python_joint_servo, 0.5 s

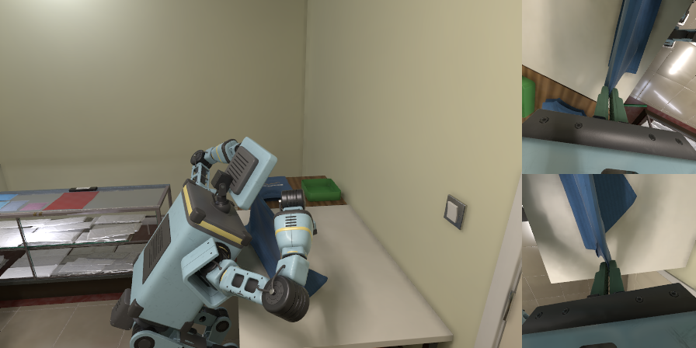R joints 158 66 -74 124 -62 114 -25, 375 -308 230, 18 0 -98, 98 0 18, 5. L joints 18 113 59 123 122 -101 -38, 377 327 232, 19 0 -98, -98 1 -19, 5. Torso joints 250. Base. Camera -32 -1194 875, 27 90 -34, 96 -29 -1
right.servo_j([2.750, 1.159, -1.288, 2.160, -1.074, 1.982, -0.441])
right.gripper.move(0.005)
left.servo_j([0.313, 1.967, 1.036, 2.147, 2.127, -1.760, -0.665])
left.gripper.move(0.005)
torso.move(0.250)
base.move(0.000, 0.000, 0.000)

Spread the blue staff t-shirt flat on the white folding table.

right.servo_j([2.624, 1.122, -1.415, 2.072, -1.219, 1.886, -0.551])
right.gripper.move(0.007)
left.servo_j([0.131, 2.049, 0.945, 2.057, 2.039, -1.619, -0.743])
left.gripper.move(0.007)
torso.move(0.252)
